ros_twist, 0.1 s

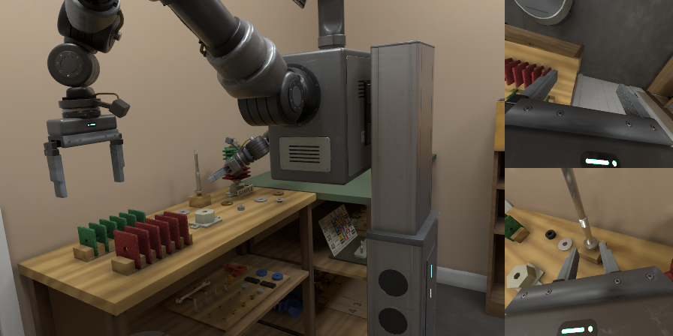R 629 -219 106, 72 48 -50, 55 -83 0, 38. L 327 488 273, 0 0 -100, 0 100 0, 110. Base. Camera -313 910 418, 55 -82 -19, -84 -55 -6

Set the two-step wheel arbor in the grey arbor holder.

right_twist: {linear: {x: 0.027, y: 0.017, z: -0.005}, angular: {x: 0.00, y: 0.00, z: 0.00}}
right_gripper: {position: 0.038}
left_twist: {linear: {x: 0.000, y: 0.000, z: 0.000}, angular: {x: 0.00, y: 0.00, z: 0.00}}
left_gripper: {position: 0.110}
cmd_vel: {linear: {x: 0.000, y: 0.000}, angular: {z: 0.00}}
